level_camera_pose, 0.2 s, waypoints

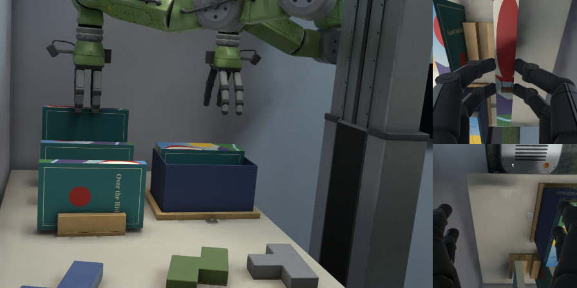R 29 168 1371, 0 100 0, 32 0 -95, 126, tips 18 -74 147, 18 74 147, -18 74 147, -18 -74 147. L -281 181 1227, 0 100 0, -28 0 96, 17, tips 19 16 146, 18 -17 146, -18 -17 146, -18 17 146. Camera 372, 2 19 98, 100 -9 0
R507542593500600500532500405126t500500500i500500500m500500500r500500500 L430545557500600500472500596017t500500500i500500500m500500500r500500500

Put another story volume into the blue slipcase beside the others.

L431532556500600500472500596003t500473485i500538478m500538477r500464478
